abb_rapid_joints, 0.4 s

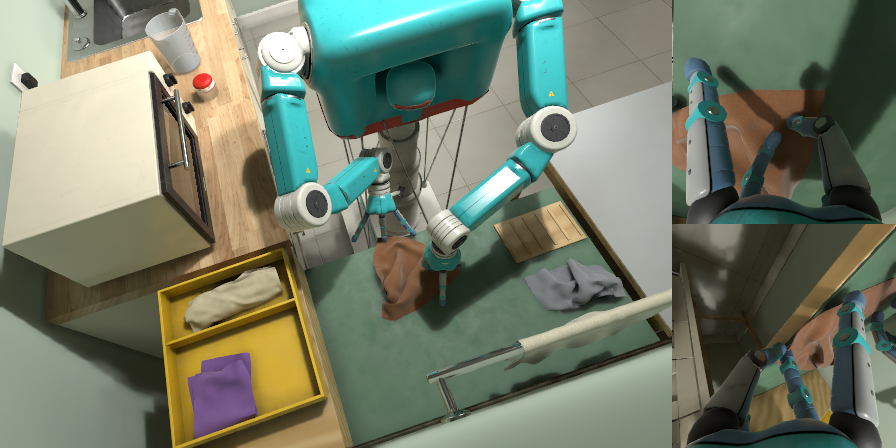R joints 67 22 -120 123 17 -102 147, 304 -145 763, 65 -13 -75, 73 -15 67, 0, tips 0 -6 125, 81 0 120, 0 2 126, -83 0 119. L joints 68 4 -76 61 66 -78 -37, 440 -40 773, 1 0 -100, 30 95 0, 13, tips 0 13 123, 90 0 114, 0 -13 123, -95 0 110. Torso joints 463. Base. Camera 774 -264 1773, -48 0 -88, 25 96 -14
T_ROB_R: MoveAbsJ [66.8,21.8,-119.6,123.3,16.6,-101.5,146.6], vmax, fine, tool0;
T_ROB_R: g_MoveTo 0.0;
T_ROB_R: Set_thumb [0.0,-5.9,125.2];
T_ROB_R: Set_index [80.8,0.0,120.1];
T_ROB_R: Set_middle [0.0,2.2,126.2];
T_ROB_R: Set_ring [-82.6,0.0,119.1];
T_ROB_L: MoveAbsJ [67.7,3.7,-76.2,60.8,66.0,-78.4,-37.1], vmax, fine, tool0;
T_ROB_L: g_MoveTo 13.5;
T_ROB_L: Set_thumb [0.0,13.4,122.7];
T_ROB_L: Set_index [90.1,0.0,113.7];
T_ROB_L: Set_middle [0.0,-13.5,123.1];
T_ROB_L: Set_ring [-95.0,0.0,109.7];
Set_torso [463.4];
Set_base [0.0,0.0,0.0];

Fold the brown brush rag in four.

T_ROB_R: Set_thumb [0.0,17.2,109.5];
T_ROB_R: Set_index [85.7,0.0,116.9];
T_ROB_R: Set_middle [0.0,-30.8,102.3];
T_ROB_R: Set_ring [-84.6,0.0,118.1];
T_ROB_L: MoveAbsJ [66.9,3.0,-76.6,59.1,65.4,-77.3,-37.9], vmax, fine, tool0;
T_ROB_L: g_MoveTo 13.4;
T_ROB_L: Set_thumb [0.0,13.5,122.7];
T_ROB_L: Set_index [94.0,0.0,110.3];
T_ROB_L: Set_middle [0.0,-13.8,123.3];
T_ROB_L: Set_ring [-96.0,0.0,108.4];
